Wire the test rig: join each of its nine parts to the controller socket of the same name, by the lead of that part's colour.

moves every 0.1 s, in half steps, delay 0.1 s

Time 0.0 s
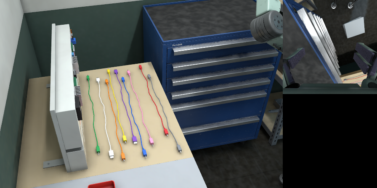C538 R644654588500600500480500402120e613629512

hold
R500494500
R500480500e500482500
R500468500e500466500
R500464500e499460499
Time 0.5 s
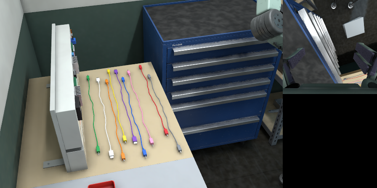C538 R644651588500600500480500402120e613628512

R500474500e499470499
hold
R500498500
hold
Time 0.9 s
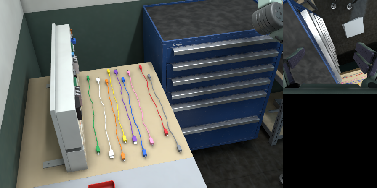C538 R644647589500600500480500402120e613622512

hold
hold
B501499501
B508494509
B520485522
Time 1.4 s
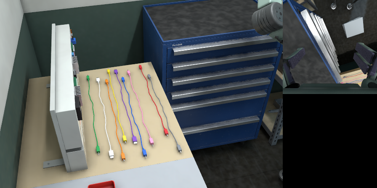C538 R643646588500600500480500402120e613622512

B533476534
B541470541
B541470541
B535474537
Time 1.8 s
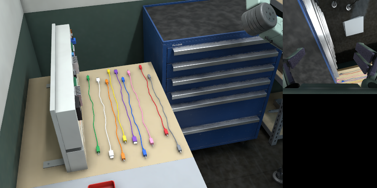C538 R624647591500600500490500400120e603622511

B523482526
B510493511
hold
hold
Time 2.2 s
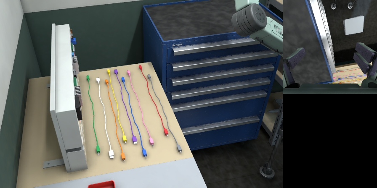C538 R612647591500600500497500400120e595622510

hold
hold
hold
hold
R500500500500454500460e510488493
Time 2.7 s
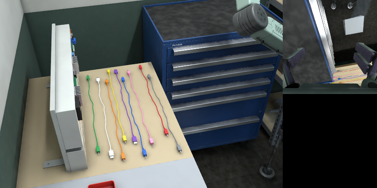C538 R613646591500600500496500400120e595622510

R500500500500410500460e511488492
R500500500500390500460e514486492
R500500500500390500460e509492494
R500500500500388500460e504496499
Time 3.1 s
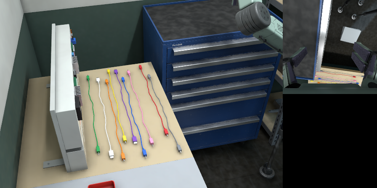C538 R613647591500600500556500417104e598619508

R500500500500390500460e500500500
R500500500500390500460e499502501
R500500500500388500460e499502501
R500500500500388500460e497502500
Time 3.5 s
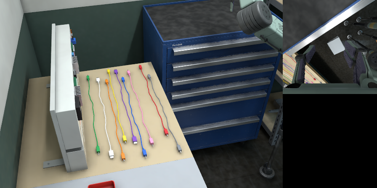C538 R613647591500600500599500484068e598619509

R500500500500390500461e497502500
R500500500500390500500e499502501
R497502497501394501500e501502496
R477506483507426507500
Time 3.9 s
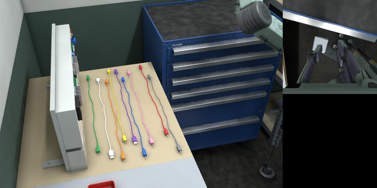C538 R613647591500600500580500561032e597619508

R453514467513462513500
R437520453515480518500
R430524449517480523500e513546419
R424524446517478526500e523544418
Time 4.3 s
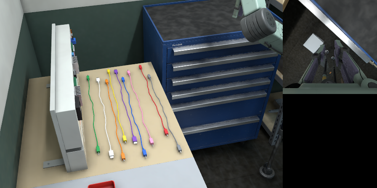C538 R604649585491599507559500580025e599623498

R424524446515478527500e537534418
R425524445513480527500e541534422
R427522446513480527500e537540432
R424522446511478528500e534544438
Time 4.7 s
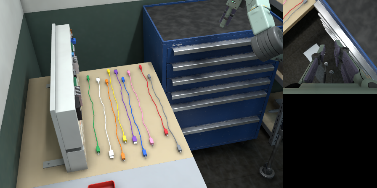C538 R588655573471594515546500589025e606632481

R425522445511478528500e531546446
R427524446508478528500e533544448
R425524445508478528500
R424524443507478530500
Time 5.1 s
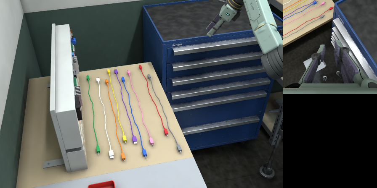C538 R572659562450585516531500595025e613641469

R425522445507478530500
R427522446506478531500
R424524443503478531500
R424524443503478531500
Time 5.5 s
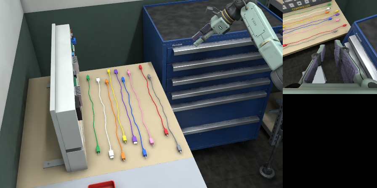C538 R554665548428569510513500599025e622652459

R427524443501478530500
R427524443500478531500
R425524445500478531500
R425524445497478531500
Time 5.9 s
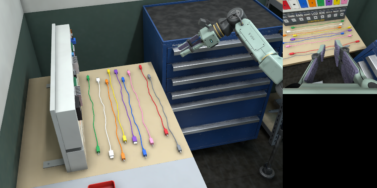C538 R538670536414552498497500600025e624660456

R427524443496478530500
R434520450496480527500
R439518456496482524500
R452516466496486518500
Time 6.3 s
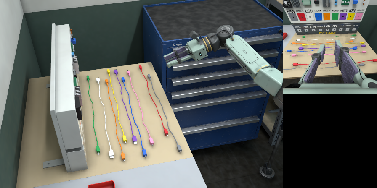C538 R523674525407533483482500598025e622667456

R465512473497490514500
R483506486
R494502497499498504500
hold
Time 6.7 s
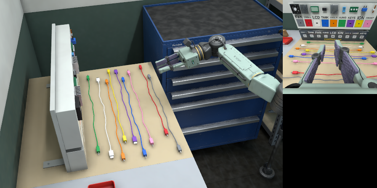C538 R517676520406525477477500597025e621670457

R499502501500500500500
R500502500
B507495500
B518488499
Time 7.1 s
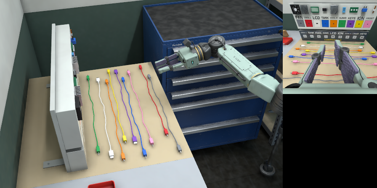C538 R517676520406524477476500597025e621671457

B526483499
B525485499
B514492500
hold
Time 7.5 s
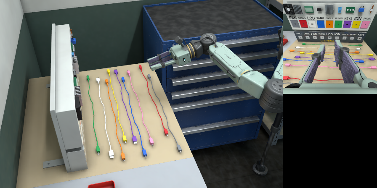C538 R508677527406525477477500597025e612671463

hold
hold
hold
R500500500
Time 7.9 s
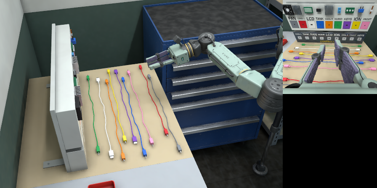C538 R508676527406524477476500597025e611671464

hold
hold
hold
R494500480503488500503
R487502462506476497500
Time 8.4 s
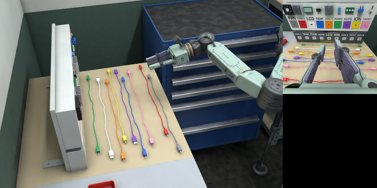C538 R508676527406524477476500597025e612671464

R483504449508468497500
R482506445508466497500
R482508442510464499500e476452518
R482512442510462499500e479422518
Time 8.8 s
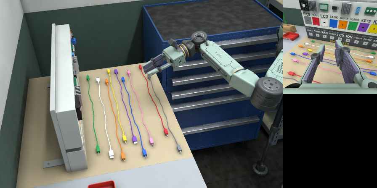C538 R504678516414529457454495589028e607672467

R483512443508462500500e476424527
R483518443511462500500e476444527
R483516443510464501500e476450530
R485516445510464501500e476450532
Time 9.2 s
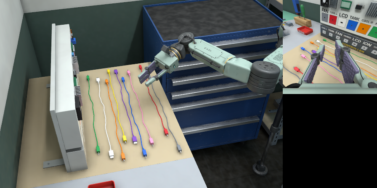C538 R500681503429532437432489572028e602657471

R483518443510462501500e473458535
R483518443510464501500e472476534
R485522448508464503500e472484534
R486526452510464504500e469496534
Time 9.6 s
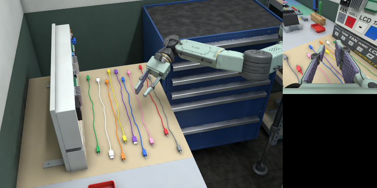C538 R496685490450536421413483547028e595648480

R486530455508464506500e467508532
R489538458508464506500e463514537
R489544463508464506500e462524538
R492546469507464507500e460526542
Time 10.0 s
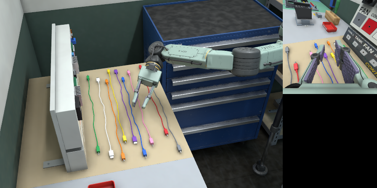C538 R494692481469539414406477524028e589650486

R493554470507464507500e459528546
R493552473506466509500e460538545
R493550476504468507500e464546544
R494548480504470507500
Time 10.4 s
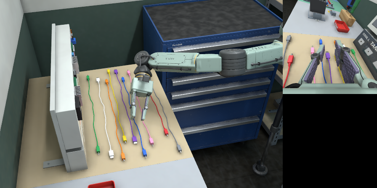C538 R492702475490543410404471497028e581656495

R496536484503476506500
R497526489501484504500
R499514493
R499504499501498501500
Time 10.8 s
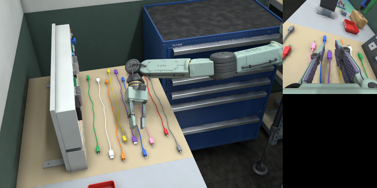C538 R491710472503544410407468481028e575665504

hold
R500500500
R499504499
R493518496
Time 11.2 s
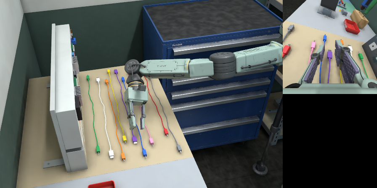C538 R491710472503545411407468480028e575665504

R489534494
R489540494499502499500
R490534496
R490530496
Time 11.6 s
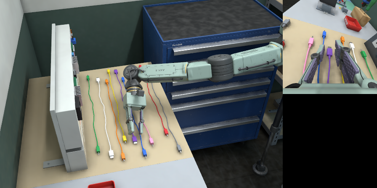C538 R489716470503544410407469481028e574669507

R492524497
R494514500
hold
hold
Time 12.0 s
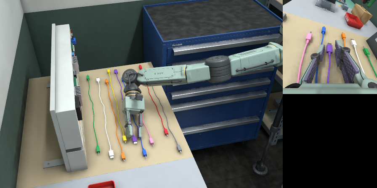C538 R488720470503544410407469481028e572673510

R500504500501500501473
hold
hold
hold
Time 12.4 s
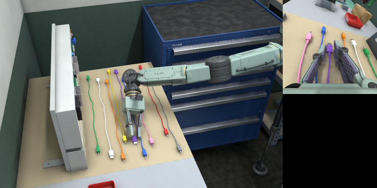C538 R487720470503544410407468481018e573673509

hold
hold
hold
hold
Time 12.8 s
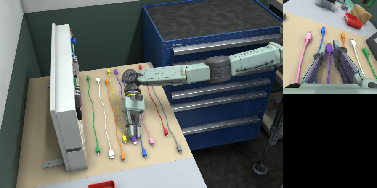C538 R487720470503544410407467481017e573673509

hold
hold
R511476500500502497500
R520448497501504499500
R530420485500510500500
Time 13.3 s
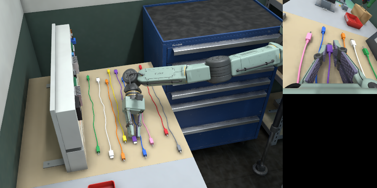C538 R489717470502544410407468483016e575668505

R538412473500518500500
R544408465501524499500
R545404461501526499500
R544402459500526500500
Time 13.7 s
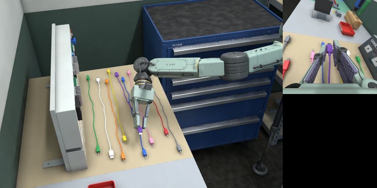C538 R497699465489545411405468496016e589651486

R544402459500526500500
R545406461500526500500
R544406462500526500500e598464440
R545404461500528500500e599494435
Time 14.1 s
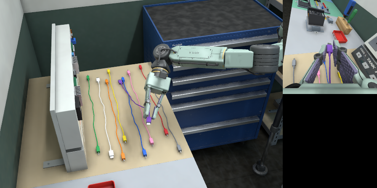C538 R506679456471544415406468515016e609638472

R544408459500528500500e598498445
R544406459499528499500e595504454
R540406466499528499500e589500465
R524418487499532501500
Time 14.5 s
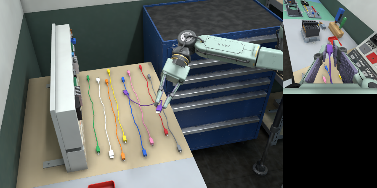C538 R515659448455545423411469534016e630639462

R503438517499534501500
R474476554500530500500
R452510579500526500500
R439528592499522501500
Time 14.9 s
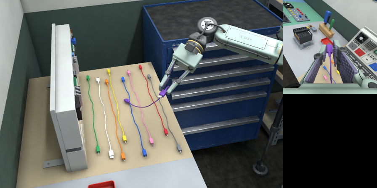C538 R514649455438545436422469554016e633638461

R439532592499522501500
R442532592500522500500
R440530590500522500500e448510518
R439530592500522500500e445510521
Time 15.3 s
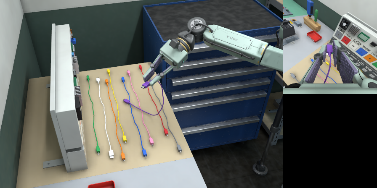C538 R503654472429544444430469564016e625641463

R440530593500522500500e446514522
R440530593500522500500e443518525
R442530592501522501500e445518527
R443530590501522501500
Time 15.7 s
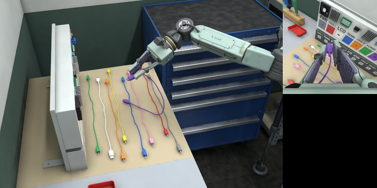C538 R490661492422544456441469575016e612643468

R443528590499522501500
R440530590500522500500
R440530590500522500500e449516539
R442530592500522500500e449508545
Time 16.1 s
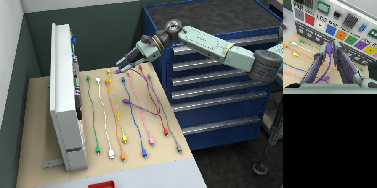C538 R477667511416544469453469583016e600648475

R444528589499520501500e450510546
R442528589500522503500e450520546
R436530586501522501500e453524549
R435530573500522500500
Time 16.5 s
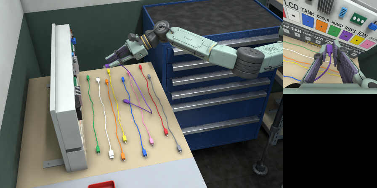C538 R464674531412543482467469589016e589651485

R435526556500520500500
R432520525500516503500
R429514500500512503500
R439508487500508500500
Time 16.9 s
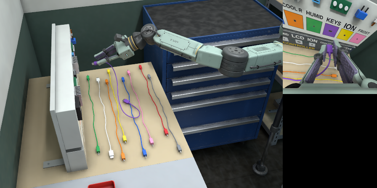C538 R448680543410543496481469593016e579657498

R451502487
R473498490
hold
R499498496
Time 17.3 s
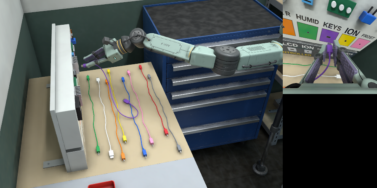C538 R440681541410544498483469594016e576659503

hold
hold
hold
R487496496497500500500
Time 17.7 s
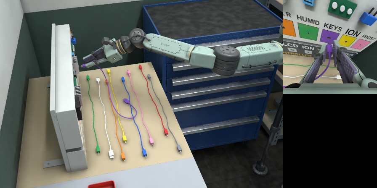C538 R439681541410543498483469594016e576659503

R476496493
R475498494497500500500
R480498494497500500500
R484498496
